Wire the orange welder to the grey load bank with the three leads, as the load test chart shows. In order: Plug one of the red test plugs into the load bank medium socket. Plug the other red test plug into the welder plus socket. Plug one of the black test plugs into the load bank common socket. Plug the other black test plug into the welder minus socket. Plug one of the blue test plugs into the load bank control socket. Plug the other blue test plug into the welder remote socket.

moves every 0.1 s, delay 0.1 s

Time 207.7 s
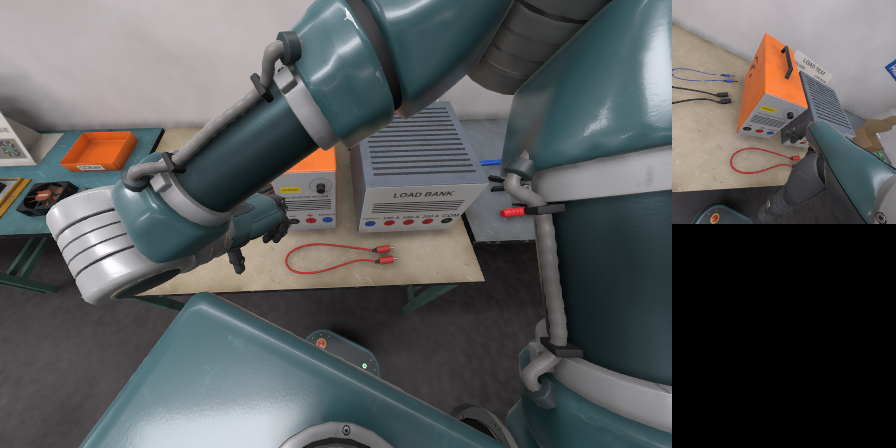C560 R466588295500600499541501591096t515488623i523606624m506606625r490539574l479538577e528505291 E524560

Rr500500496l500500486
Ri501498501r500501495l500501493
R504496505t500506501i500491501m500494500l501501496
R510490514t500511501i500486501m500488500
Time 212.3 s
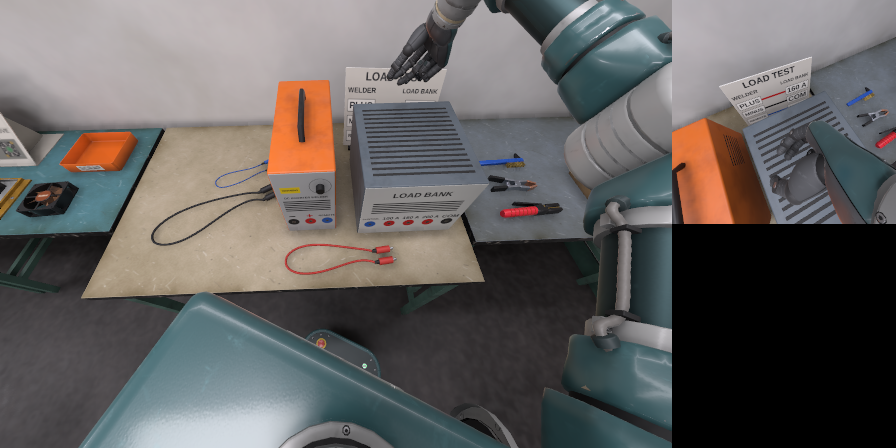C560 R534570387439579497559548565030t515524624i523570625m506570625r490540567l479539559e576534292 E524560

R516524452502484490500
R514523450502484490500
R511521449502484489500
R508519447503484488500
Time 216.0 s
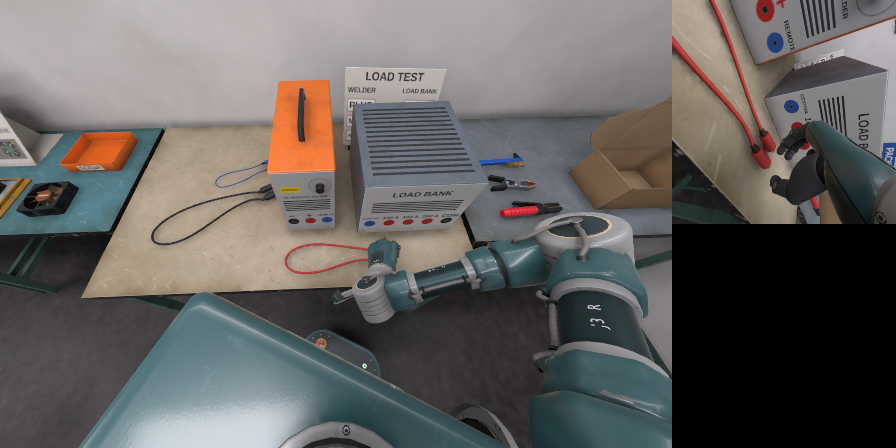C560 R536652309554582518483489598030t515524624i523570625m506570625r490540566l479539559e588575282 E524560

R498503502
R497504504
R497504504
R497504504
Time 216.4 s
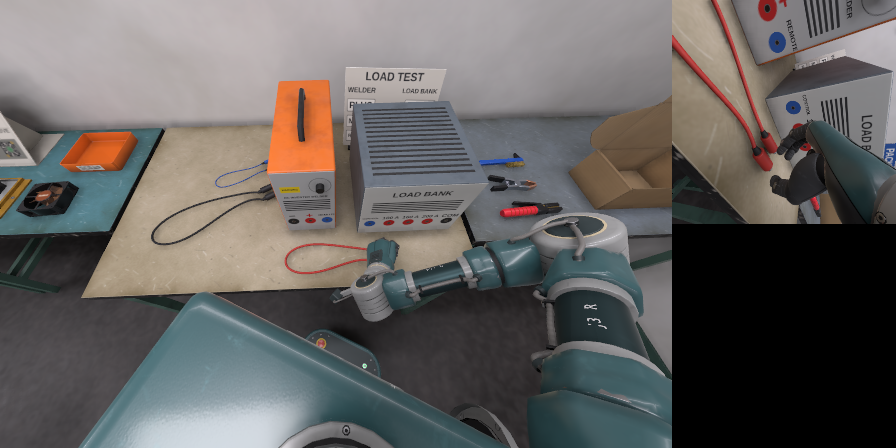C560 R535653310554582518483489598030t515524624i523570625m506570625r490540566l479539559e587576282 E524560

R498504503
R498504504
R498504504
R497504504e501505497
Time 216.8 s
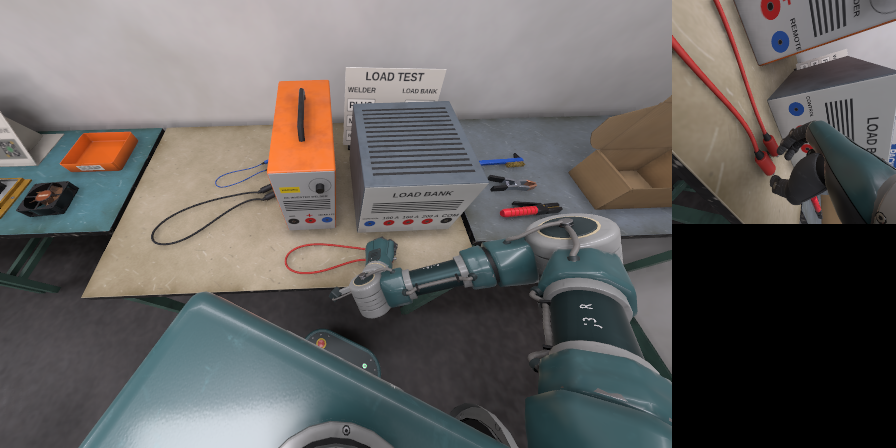C560 R535655311554582518483489598030t515524624i523570625m506570625r490540566l479539559e586577283 E524560

R498504503e502507495
R499505501e502507495
R499506500e502506496
R499506499e502507495
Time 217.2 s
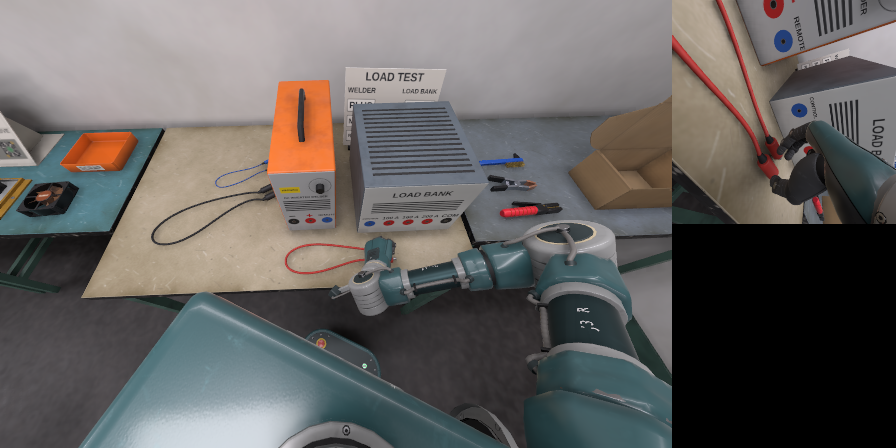C560 R534657312554582518483489598030t515524624i523570625m506570625r490540566l479539559e586579281 E524560

R499506499e502507495
R499506500e502507495
R498506500e501507496
R499506499e502507495
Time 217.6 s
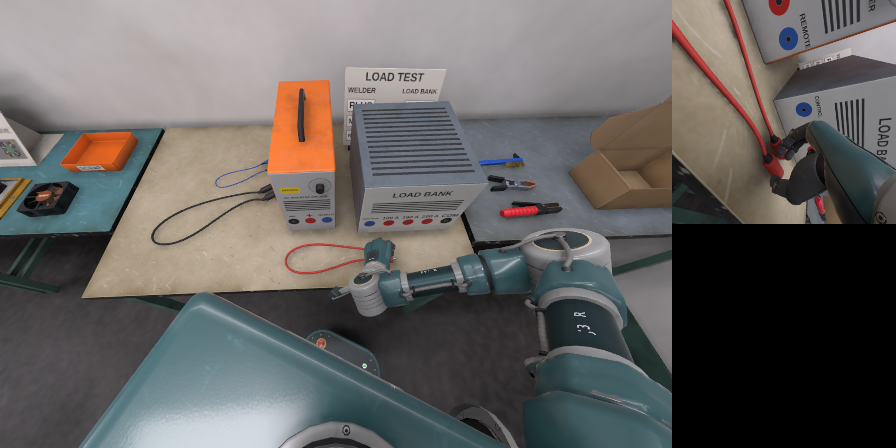C560 R534660313554582518483489598030t515524624i523568625m506570625r490540566l479539559e587582280 E524560

R499507500e502507495
R499506500e502506495
R499500500i501502501e501499500
Ri502504501
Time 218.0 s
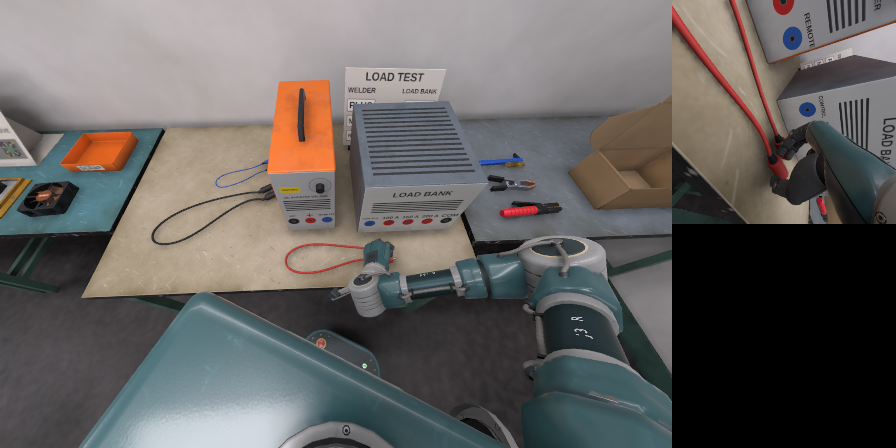C560 R534661313553582519483488598029t515524624i522567625m506570625r490540566l479539559e587585278 E524560

hold
R499500499i501503501
hold
Ri501504501
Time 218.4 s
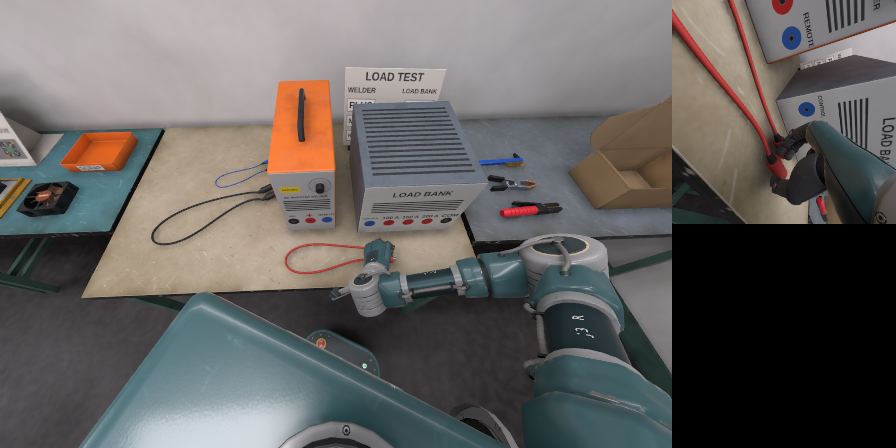C560 R534661313554582519483489598030t515524624i524569626m506570625r490540566l479539559e587584278 E524560

Ri501501500
R499502500t500502500i500498499m500499500
R499505500t501508499i499495499m500497499r500500498l500500499
R499506500t501514497i499493498m500494498r500500497l500500497
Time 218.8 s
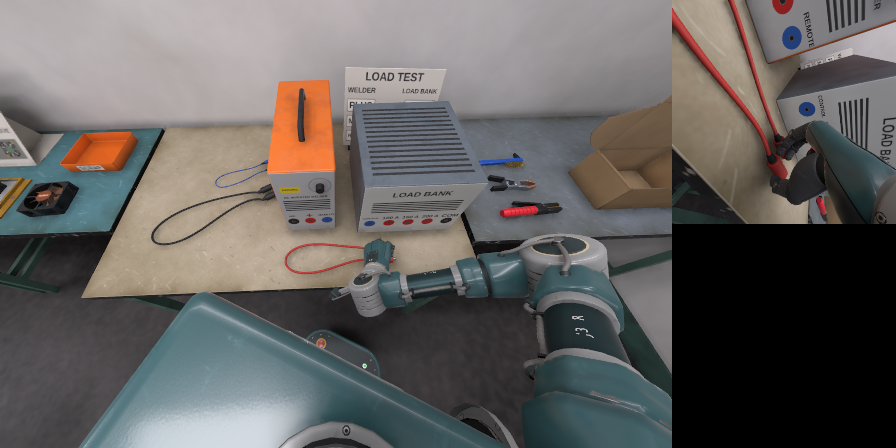C560 R534661313553582519483489598025t515527624i523566625m506569625r490540565l479539559e587585278 E524560

R500508499t501516496i499493499m500493498r500500497
R499500500500500500500t500495501i501505501m500501501r500500502l500500502
R500499500t500493502i502507502r500500502l500500502
Rt501492502i502506501r500500502
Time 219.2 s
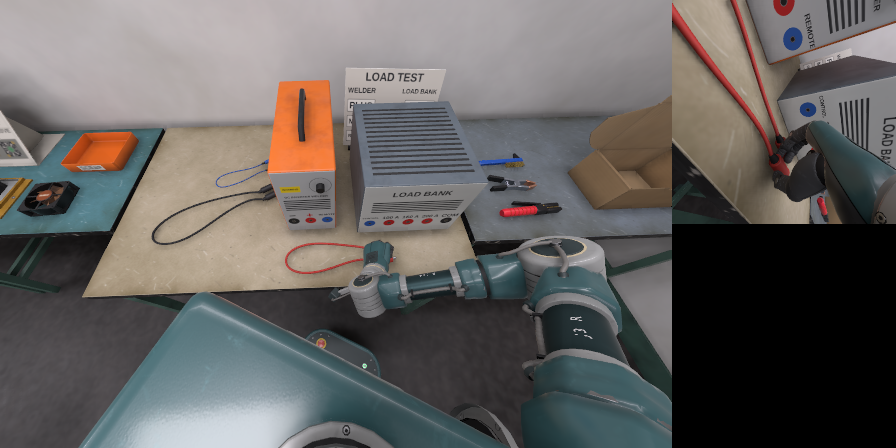C560 R534661313553583519483488598020t515530623i523566625m506565624r490540565l479539558e587585278 E524560

R500500499499500499500t500496501r500500501l500500501
Rt500500499i501502500
Rt500501499
R499500500t500501500
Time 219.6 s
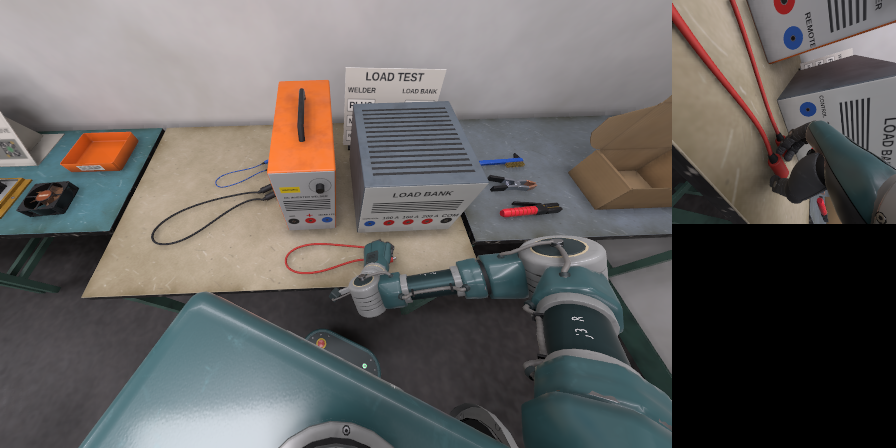C560 R534661313553582519483489598028t515525624i524569626m506567625r490540566l478539560e587585278 E524560

R499501500i500501500
R500503500
R500505500i500501500
R500507500
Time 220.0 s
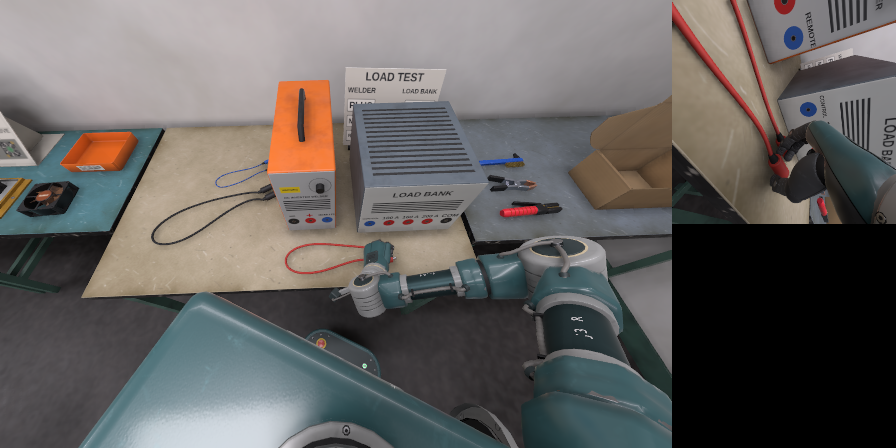C560 R534662313553582519483489598027t515525625i524567625m506567625r490540566l478539560e587585278 E524560

R500509501
R501510501498501499500i501503501
R500499500499500500500t502500500i501504501
R501499500t503501500
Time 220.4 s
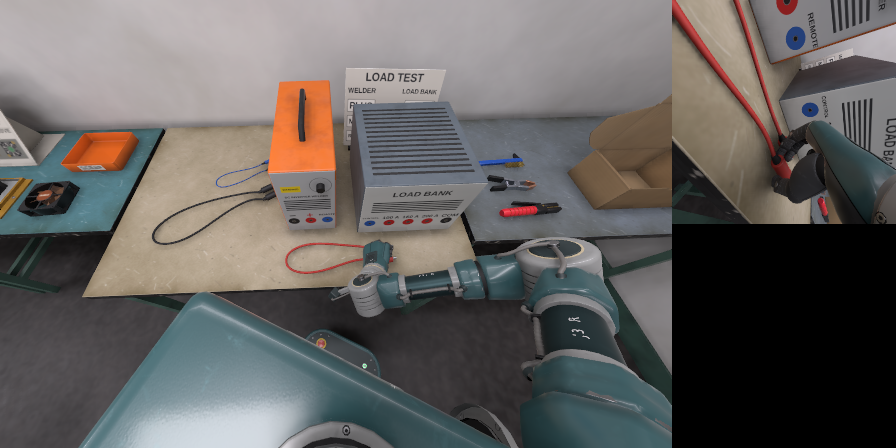C560 R534663314554582519483488598026t513525624i523565625m506567625r490540566l478539560e587586279 E524560

Ri502504501
Rt501500500i501501501
hold
Ri500501500
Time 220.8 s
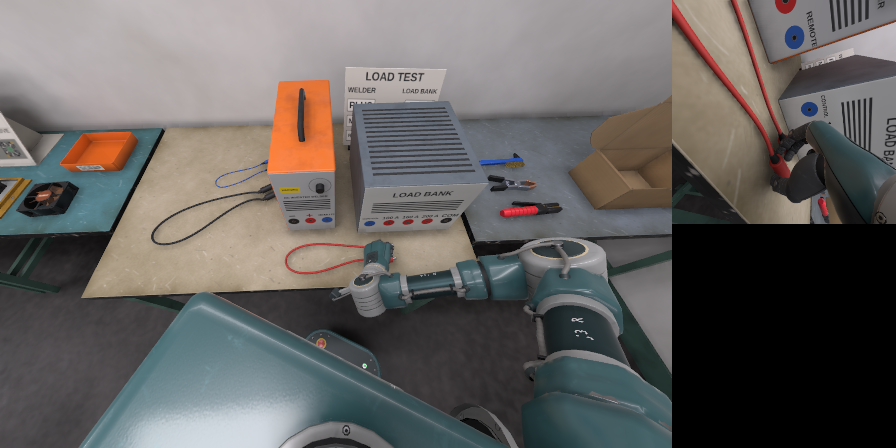C560 R534662313553583519483489598027t515526624i524568626m506567625r490540566l478539560e587586277 E524560

Rt500503500i500496500m500498501
R500501499t500505500i500493500m500496501
R500502499t500505500m500495500
R500503498499501499500t500505500i500491499m500494500
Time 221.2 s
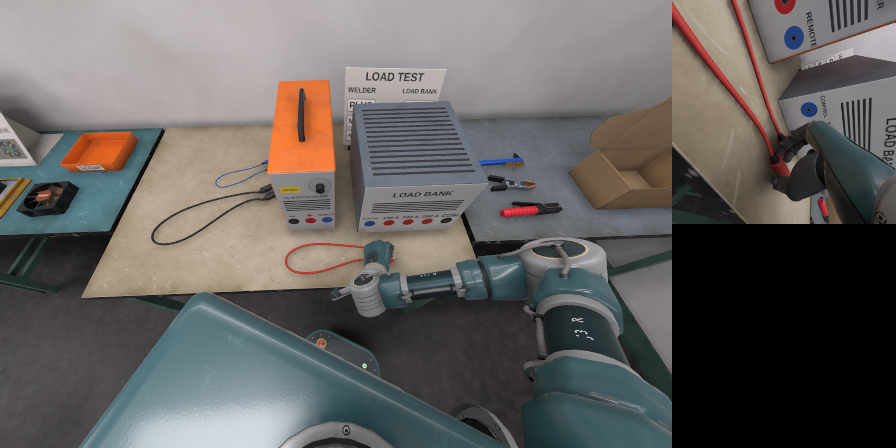C560 R534662313553583519483488598022t515529625i524566627m506565626r490540566l478539560e587586277 E524560

R500503498t500499500i500490499m500494500
Ri500490499m500499500
Ri500489499
Ri499488498
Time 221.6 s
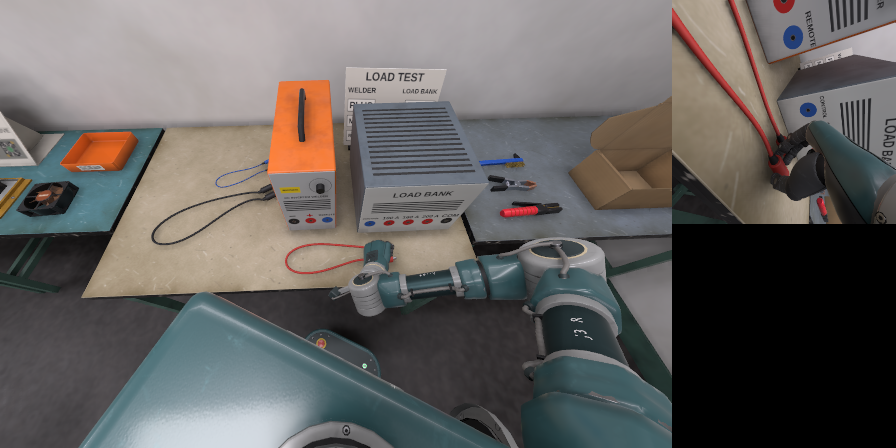C560 R534662313554582519484488598019t515528625i524562627m506561626r490540566l478539560e587586277 E524560

Rt500509498i498490497m500495498
Rt502525492i497483493m500488495r500500497l501500498
Rt505538483i495477489m499482491
Rt506541480i495475488m499481490r500500497l501500497
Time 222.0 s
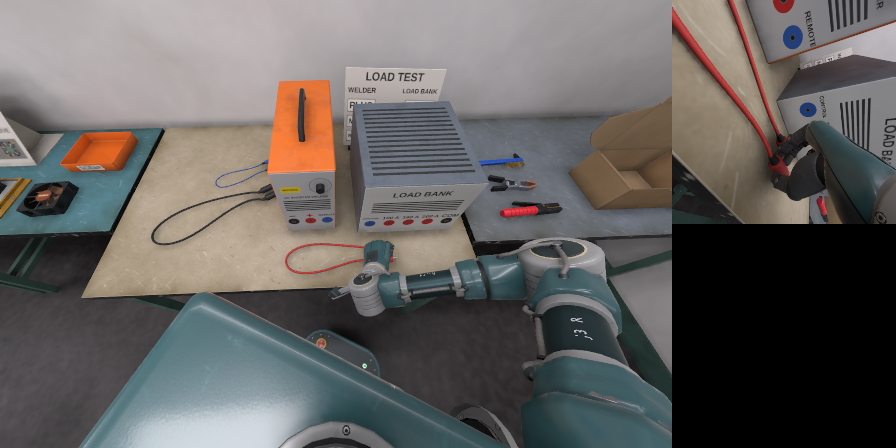C560 R534662313554582519484488598015t515530624i524560627m506559625r490540565l479539559e587586277 E524560

Rr500500497l501500497
R501502498499500500500r500500497
Rr500500497l501500498
R499503498r500500497l500500498
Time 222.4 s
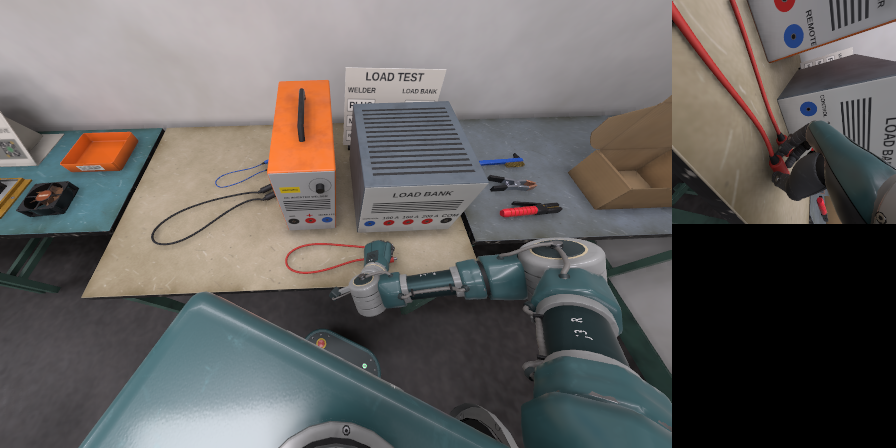C560 R535662313554582519483488598013t515531624i523560627m501558624r490540561l479539555e587586277 E524560

R499501498
R498491499t505539480i496474488r500501497l500500498
R498479502498499501500e507484503
R498467509497495504500t504537482i496476489m504484491l500501498e515470503
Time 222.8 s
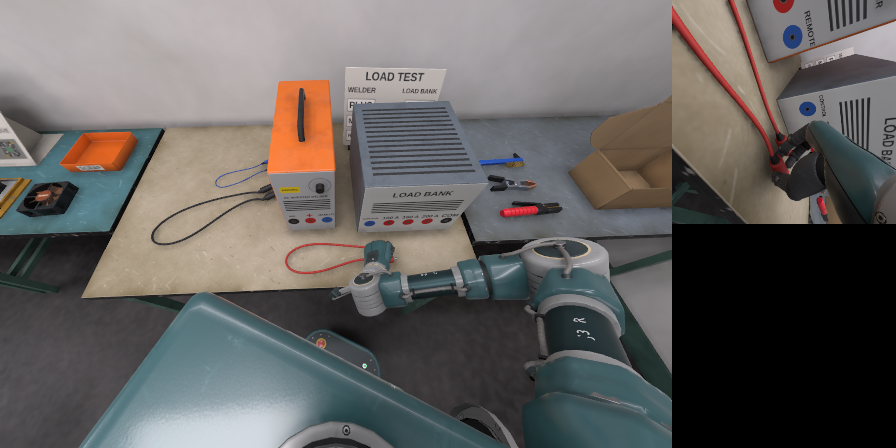C560 R534660313553583518483489598013t515531624i523560627m501558624r490540558l479539553e588585277 E524560

R498465515494490507500t502529488i498479492m504488494r499501498
R499470520495486508500t502530487i497479491m503486493
R500479521497484508500r500501499l500501499
R504487517499483507500t504534485i496477490m500484491r500502500
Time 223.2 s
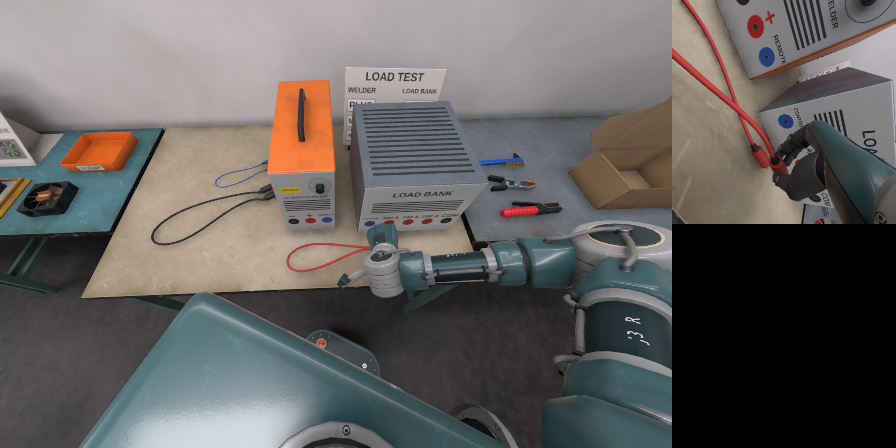C560 R534648319543588520470493595014t514531624i522560627m505559625r490541556l478540551e595572277 E524560

R507491512501482506500t505537482i498475489m500482490l500501500
R511494506502481505500t506539481i499474488m500482490l500501500e525479475
R513497503503481505500e524483472
R514498500504481504500e524491466
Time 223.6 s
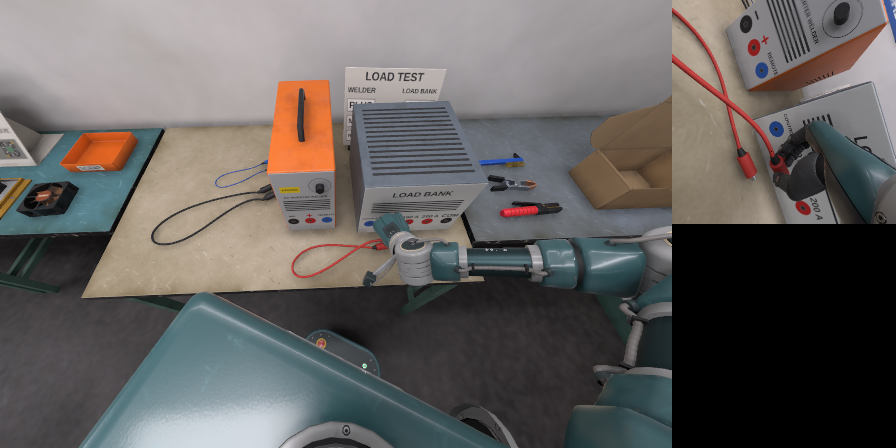C560 R537645324530591530448489585013t513531624i524559627m502558624r490543556l478542551e604563269 E524560

R514498499504481504500e524499460
R514496498505481503500e521498462
R514494498505482502500m505482491
R514492498505482502500
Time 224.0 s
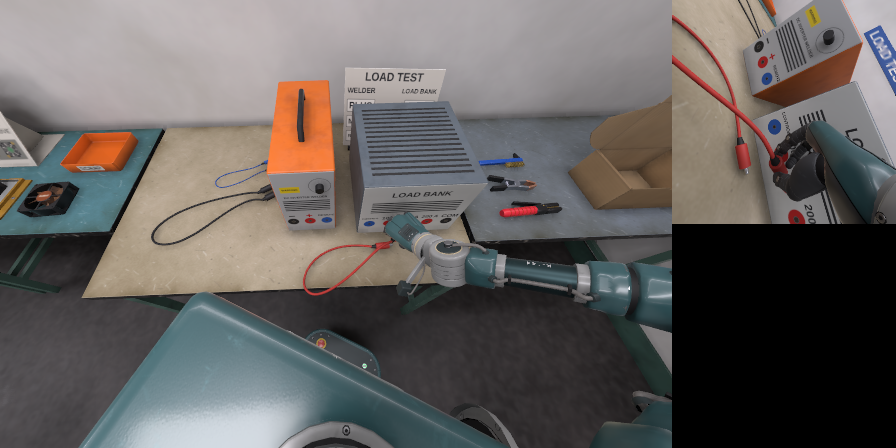C560 R542643325516589542429481567012t513531624i527558626m500558624r490543556l478542551e613560256 E524560

R513491498505481502500
R513490498505481501500
R512489498505481501500t506539480i492475488m504482489
R512490499505482500500
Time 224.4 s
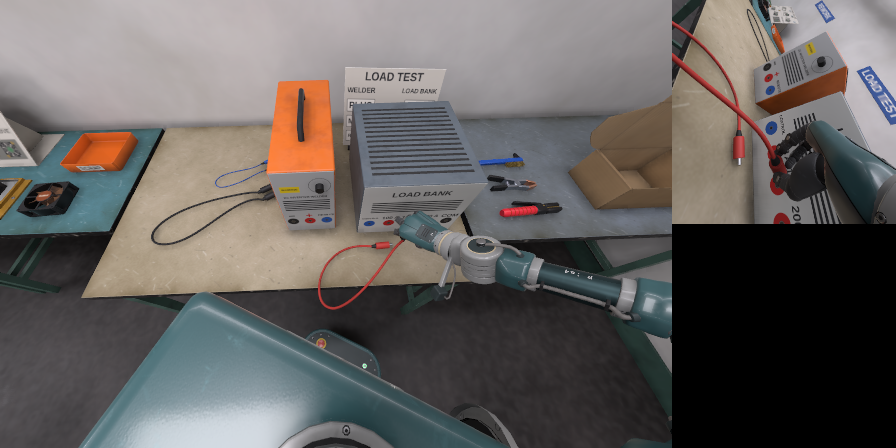C560 R547639324503586551414476546011t513531624i527558626m501557624r490543556l478542551e617558245 E524560

R512492498505482500500t507538481i492474487m503485491
R511493498505481500500t509535482i493472486m500491495
R511495498505481500500t508529485i496485493m500490496
R510497499505481499500t508525486i498489495r500500499e500514490
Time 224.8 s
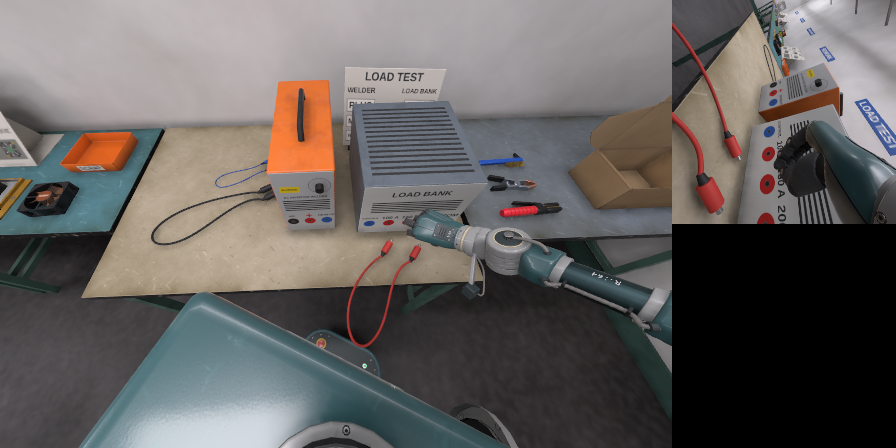C560 R552636324488582556406473520000t512545619i521544621m505551621r490543556l478542551e619559237 E524560

R510499500505483499500t503492505i502509504m501505504r500497510l501497509e499513495
R506501499503489500500t503495505i502506504m502502504
Rt503497504i502504503m502501503
Rt502502502m501497501
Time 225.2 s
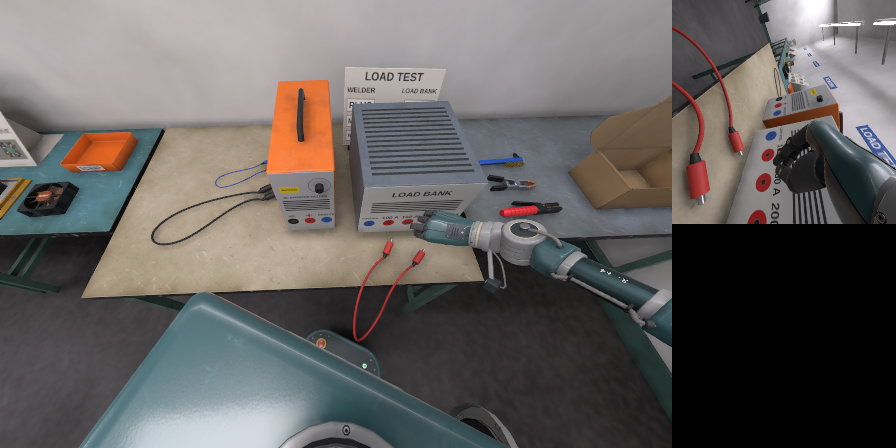C560 R555636324478579557404473500000t514541624i524552626m506554625r490540565l479539559e619563234 E524560

R498499500t502511496i498493497m500495497r500501500l500500499
Rt504527488i496487494m499488493r500500497l501500497
R499500499t503522490i497489495m499490494
R499500499t502514494i498493497m499494497r500500497l501501497
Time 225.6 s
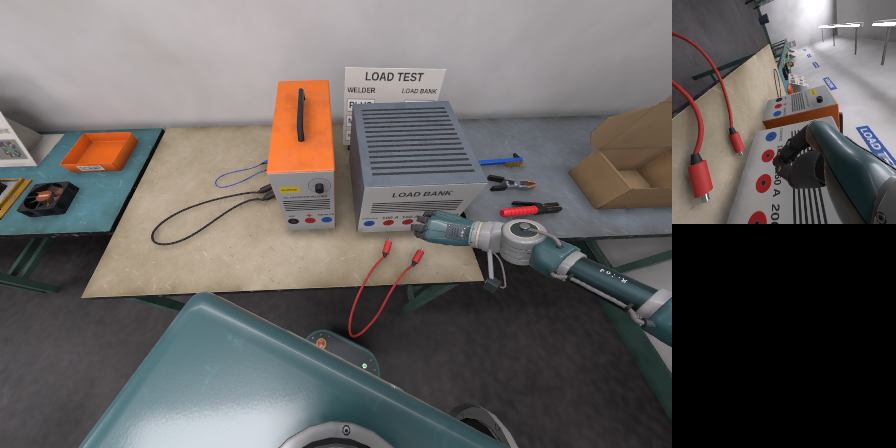C560 R555636324477579557404473500000t515544624i523550625m507551624r490540564l479539558e619564234 E524560

Rt501505498i500497499m498498500r500500497l501501497
Rt501501499i500499499m499500500r500500497
Rt501501499m499500500r500500497l500500498
Ri500499500r500501498l499501499
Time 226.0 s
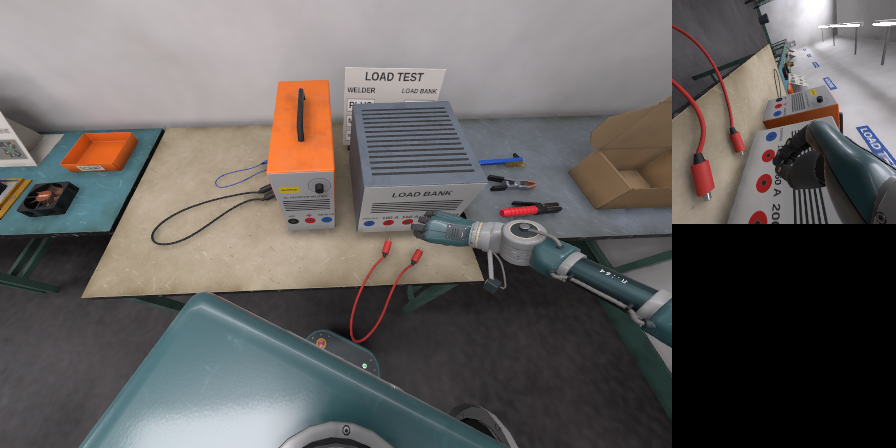C560 R555636324478579557404473500000t515543624i524551625m506552625r490540561l479540555e619564234 E524560

hold
Rr500501500
Ri500498499l501500501
Rm500499500
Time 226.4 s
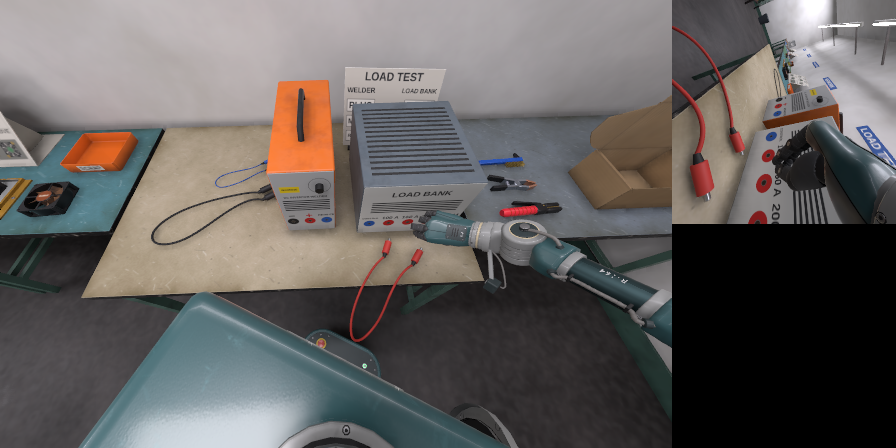C560 R555636324478579557404473500000t515543623i524551626m505552625r490541559l478541554e619564234 E524560

R501498500502500499500t501500500i500501500m500501500r500500501
R505496499503502498500t501491501i502509501m501509501r500500502l501499502
R514502493503507497500t501483501i501515501m501515501l500499504
R523513484502512496500t500483500i500517500m501515500r500500502l500499504
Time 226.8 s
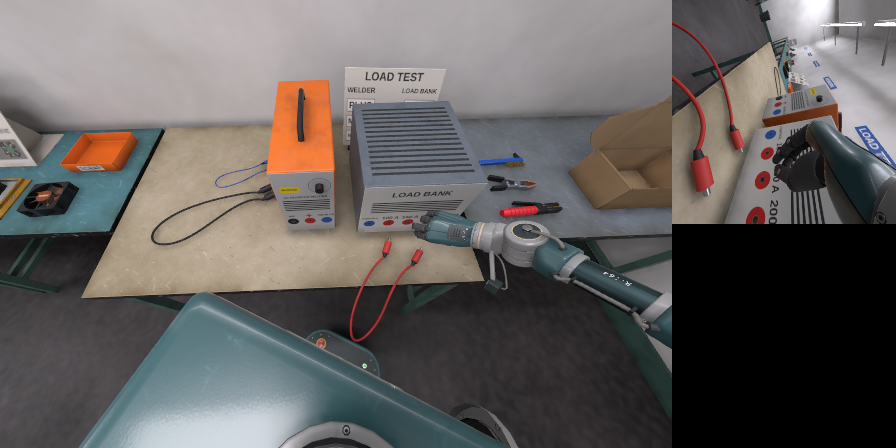C560 R557635324480578559403474501003t515538624i525555626m506557625r490541561l479540556e619563233 E524560

R524519478500516495500t499489500i499511499r500500502
R517517478499519495500i498505499l500500502
R505512483497520495500r500500502l500500501
R496510487496520496500
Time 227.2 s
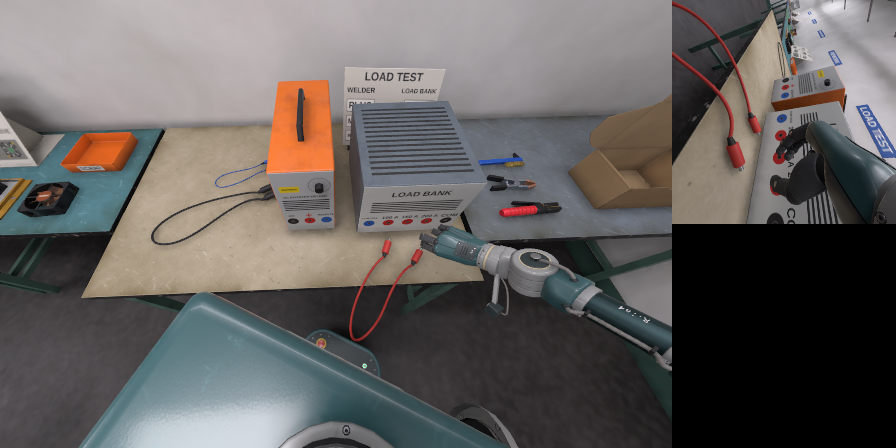C560 R566642317499579562405480524029t515524624i524569625m506569625r490541564l479539559e620564222 E524560

R492509492496519496500r500500502
R491511494496519496500r500499501
R493515495496516496500r500499501
R495519496497511497500
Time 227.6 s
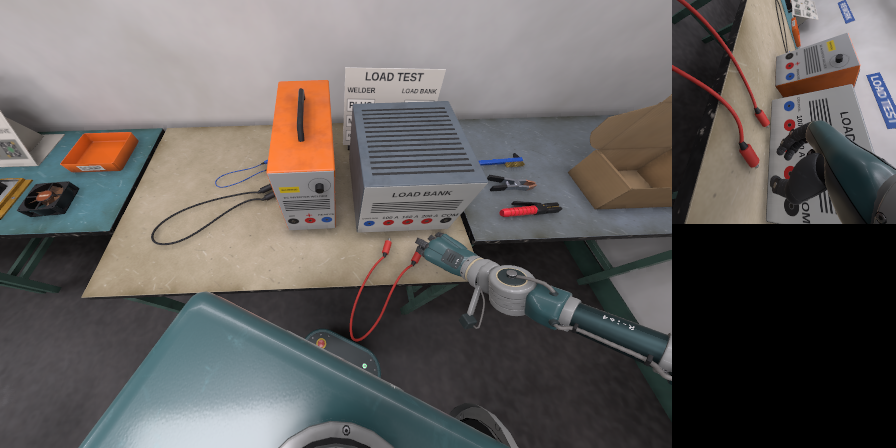C560 R564646313519582554414487549030t515524624i523569625m506569625r490540566l479539560e621560226 E524560

R497517497498506498500
R498509499
R499502500500501499500
hold
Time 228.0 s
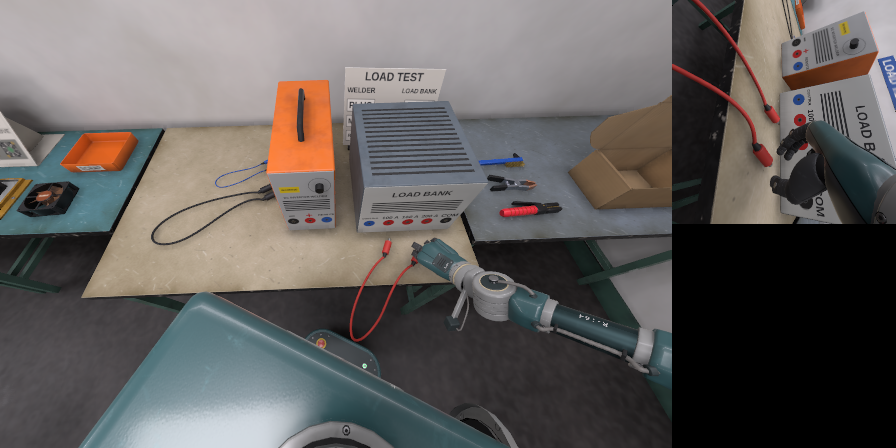C560 R564652312525583551418491556030t515524624i523569625m506569625r490540566l479539560e620563230 E524560

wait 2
R497501500
R496502501
R495503502
R494503502
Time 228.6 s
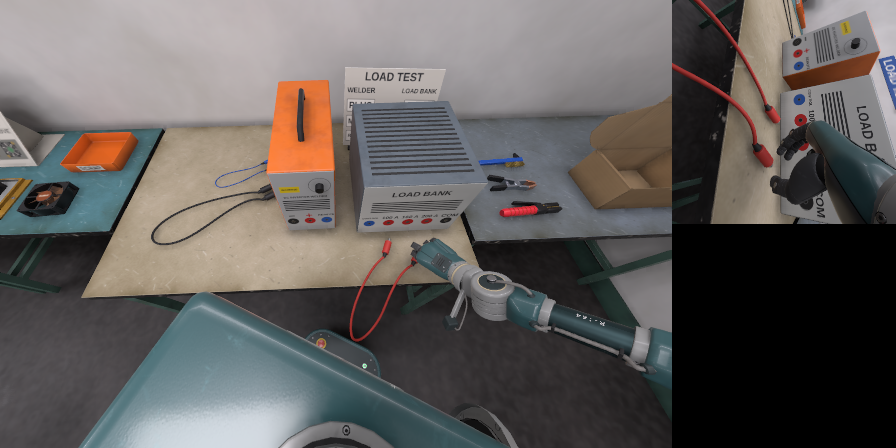C560 R563653312525582551418491556030t515524624i523569625m506569625r490540566l479539560e620563231 E524560

R494504502
R495504502
R495503502
R495503502
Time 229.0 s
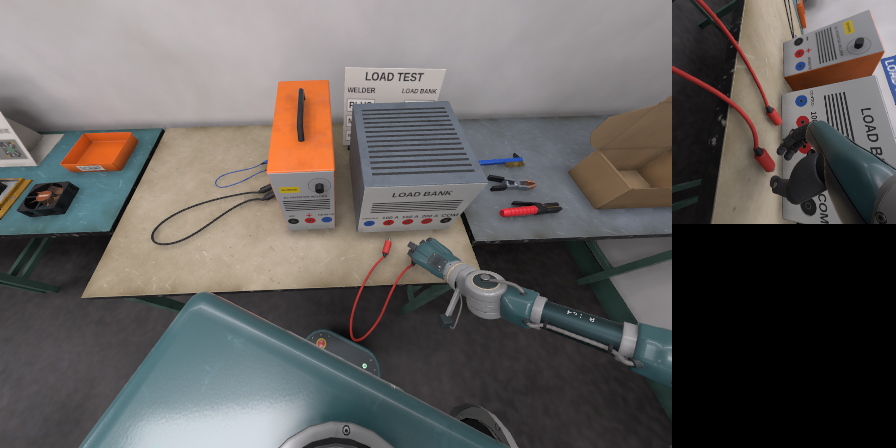C560 R562654313525582551418491556030t515524624i523569625m506569625r490540566l479539560e619565233 E524560

R494503502
R495504502
R494503502
R495504501
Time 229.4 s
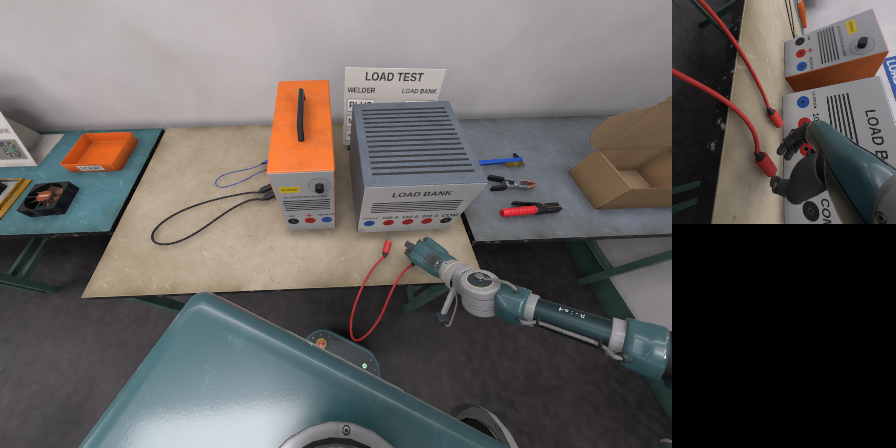C560 R560656314525582551418491556030t515524624i523569625m506569625r490540566l479539560e618567235 E524560

R497504500
R499506500
R500506500
R499506499
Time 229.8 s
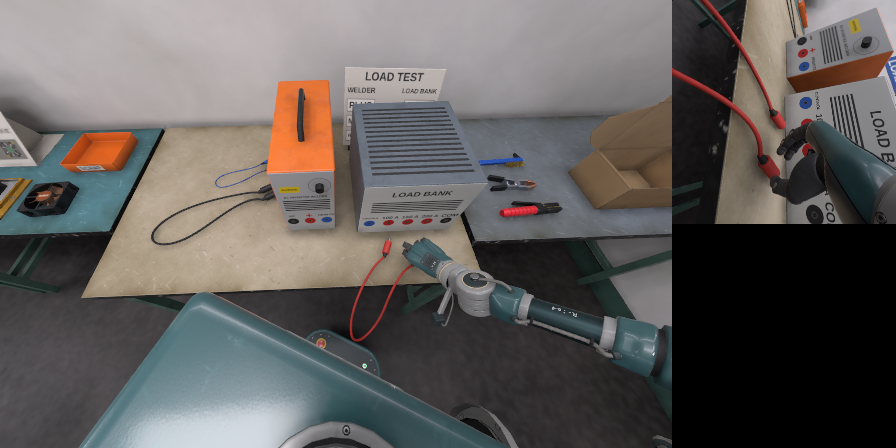C560 R559658315525582551418491556030t515524624i523569625m506569625r490540566l479539560e618569236 E524560

R499505499
R498506499
R499506500
R499506500
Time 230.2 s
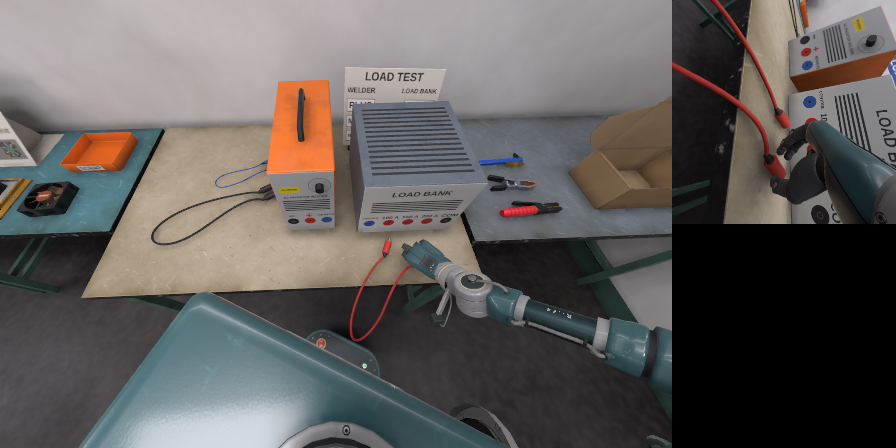C560 R559660315525582551418491556030t515524624i523569625m506569625r490540566l479539560e617571236 E524560

R499505500
R498505499
R499505500
R499500500i501501500
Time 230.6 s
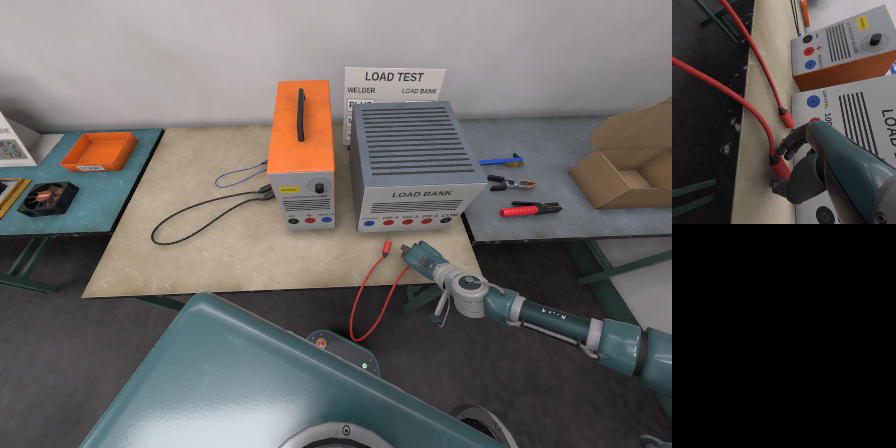C560 R559662315525582551418491556030t515524624i523568625m506569625r490540566l479539560e617572236 E524560

hold
Rt501500500
R499500499i501501501
hold
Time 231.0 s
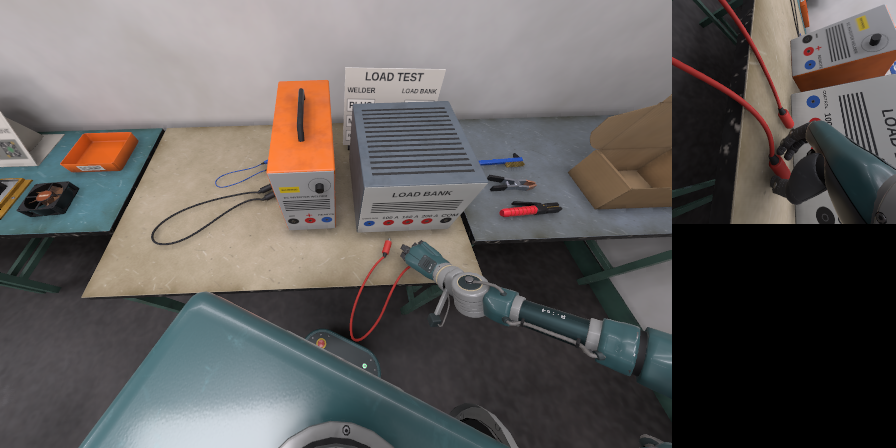C560 R559662315525582551418490556030t515524624i524569625m506569625r490540566l479539560e617572236 E524560

Ri501502501
Ri501500500
Rt500505500i500495500m500496500
R499501499
Ri500494500m500495500
R500502499t500504500i500493499m500495500
Rt500504500i500493499m500495500
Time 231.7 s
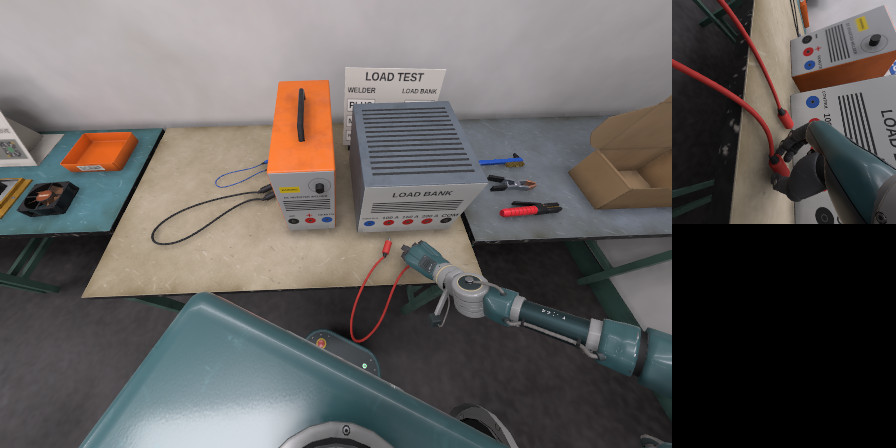C560 R559662315525582551418490556022t515528624i524566626m506565625r490540566l479539560e617572236 E524560

Rt500501500i500493499m500495500
Rt500499500i500494500m500501500
Rt501511497i499494498m500496498
Rt503527490i498488495m499489494r500500498l500500498
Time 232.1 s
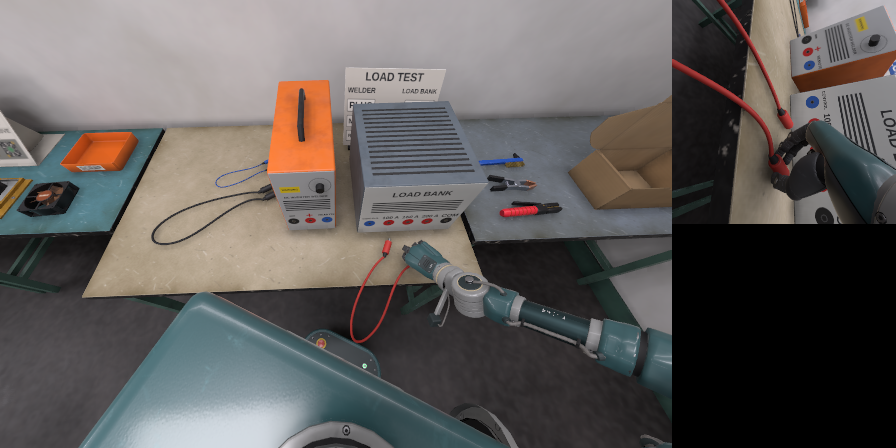C560 R559662315525582551418490556019t515528625i524562626m507562625r490540566l479539560e617572236 E524560

Rt505539481i497481491m499482491r500500497
Rt505539481i497479491m499481491l501500497
Rt505537481r500500497
Rm497480490r500500497l501501498
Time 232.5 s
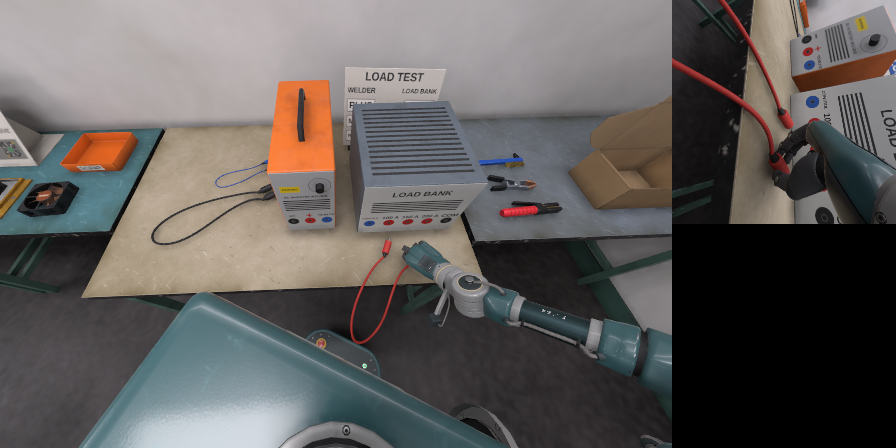C560 R559662315525582551418490556014t515533623i524562625m508562625r491540563l479539557e617572236 E524560

Rl500500498
R499500500500500500500r500500497l500500498
hold
Rr499501497l500501498
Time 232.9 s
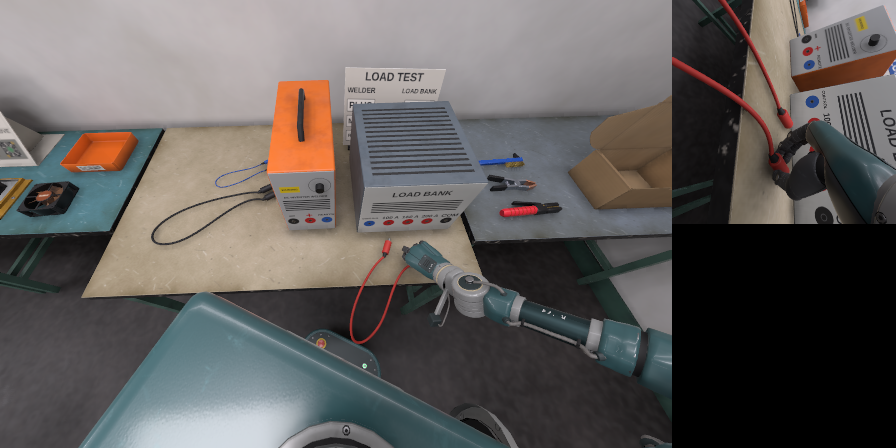C560 R559662315525582551418490556014t515533623i525562625m509562625r491540560l479540554e617572235 E524560

hold
hold
Rr500501499l500501498
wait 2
Rt506536482r500501499
Rt503520493i498489496m498489495
Rt499500500i500499500m500499500r500499500
